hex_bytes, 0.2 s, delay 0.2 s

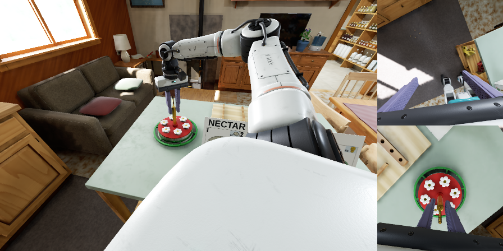R -71 385 575, 0 100 0, -90 0 -44, 28. L -431 117 -56, 0 100 0, 47 0 88, 128. Base. Head -62 40. Camera 526, 0 64 77, 100 0 0

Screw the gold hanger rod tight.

800800800800800800FF8800800800800800800000800800800800800
